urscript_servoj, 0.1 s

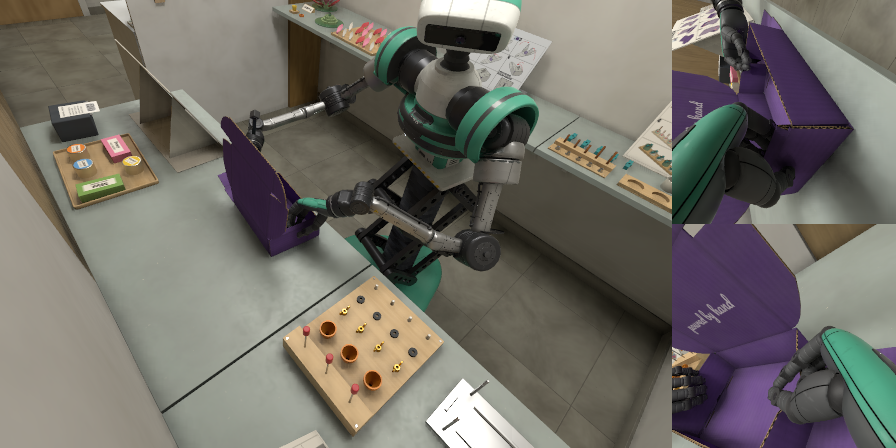R joints 35 36 -28 76 114 -52 4, 568 -118 876, -20 94 -28, 98 19 -6, 0, tips 18 40 124, 17 53 124, 6 43 71, -10 41 65, -21 39 59. L joints 26 34 -27 116 45 -62 -55, 526 107 868, 59 9 -80, -16 99 0, 5, tips 13 -39 121, 21 -58 124, 4 -59 123, -12 -59 121, -28 -60 109. Torso joints 237. Base. Camera 779 671 1574, -37 -57 -73, -89 45 11
servoj([0.6143, 0.6275, -0.4934, 1.3259, 1.9856, -0.9058, 0.0730]) # right
rq_move(255) # right
set_thumb([0.018, 0.040, 0.124]) # right
set_index([0.017, 0.053, 0.124]) # right
set_middle([0.006, 0.043, 0.071]) # right
set_ring([-0.010, 0.041, 0.065]) # right
set_little([-0.021, 0.039, 0.059]) # right
servoj([0.4574, 0.5903, -0.4638, 2.0176, 0.7890, -1.0902, -0.9586]) # left
rq_move(242) # left
set_thumb([0.013, -0.039, 0.121]) # left
set_index([0.021, -0.058, 0.124]) # left
set_middle([0.004, -0.059, 0.123]) # left
set_ring([-0.012, -0.059, 0.121]) # left
set_little([-0.028, -0.060, 0.109]) # left
set_torso([0.237])
set_base([0.000, 0.000, 0.0000])

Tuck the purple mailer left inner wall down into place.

servoj([0.6173, 0.6155, -0.4973, 1.3031, 1.9868, -0.9121, 0.0649]) # right
set_thumb([0.015, 0.038, 0.124]) # right
set_index([0.016, 0.056, 0.125]) # right
set_middle([0.006, 0.043, 0.072]) # right
set_ring([-0.010, 0.041, 0.064]) # right
set_little([-0.021, 0.040, 0.059]) # right
servoj([0.4460, 0.5825, -0.4788, 1.9924, 0.7569, -1.0403, -0.9831]) # left
rq_move(255) # left
set_thumb([0.014, -0.042, 0.120]) # left
set_index([0.021, -0.056, 0.123]) # left
set_middle([0.004, -0.058, 0.123]) # left
set_ring([-0.012, -0.058, 0.121]) # left
set_base([0.000, 0.000, 0.0002])
